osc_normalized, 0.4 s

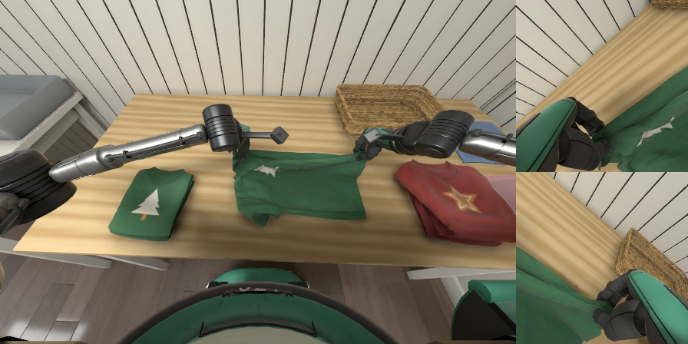R 454 -306 102, 2 0 -100, 100 -5 2, 0, tips 18 47 121, 22 62 126, 5 58 125, -13 53 122, -27 55 109. L 456 42 110, 2 1 -100, -100 6 -2, 0, tips 17 -45 122, 19 -61 126, 5 -58 125, -12 -54 121, -27 -55 109. Base. Head 0 49. Camera 124 0 499, 57 0 -82, 0 -100 0

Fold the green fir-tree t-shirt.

[-0.174, 0.001, 0.174, 0.000, 0.000, 0.000, 1.00, 0.000, 0.000, 0.000, 0.000, 0.000, 0.000, 0.000, 0.000, 0.000, 0.000, 0.000, 0.000, 0.000, 0.000, 0.000, -0.192, 0.019, 0.189, 0.000, 0.000, 0.000, 1.00, 0.000, 0.000, 0.000, 0.000, 0.000, 0.000, 0.000, 0.000, 0.000, 0.000, 0.000, 0.000, 0.000, 0.000, 0.000, 0.000, 0.000, 0.000, 0.000, 0.000]
